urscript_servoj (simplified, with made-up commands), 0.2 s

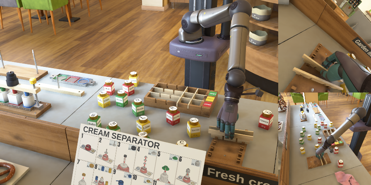R joints -64 69 -39 73 29 18 24, 586 405 41, 0 0 -100, 99 13 0, 1, tips 15 38 124, 24 54 126, 7 54 126, -10 40 65, -21 39 58. Torso joints 672. Base. Camera 1737 701 881, -74 -47 -48, -51 86 -5
servoj([-1.1188, 1.1984, -0.6790, 1.2699, 0.5056, 0.3226, 0.4153])
rq_move(252)
set_thumb([0.015, 0.038, 0.124])
set_index([0.024, 0.054, 0.126])
set_middle([0.007, 0.054, 0.126])
set_ring([-0.010, 0.040, 0.065])
set_little([-0.021, 0.039, 0.058])
set_torso([0.672])
set_base([0.000, 0.000, 0.0000])

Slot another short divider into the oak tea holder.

servoj([-1.1285, 1.1461, -0.6931, 1.2897, 0.4919, 0.3534, 0.4066])
rq_move(255)
set_thumb([0.016, 0.049, 0.121])
set_index([0.023, 0.049, 0.124])
set_middle([0.006, 0.047, 0.123])
set_ring([-0.010, 0.040, 0.062])
set_little([-0.020, 0.039, 0.055])
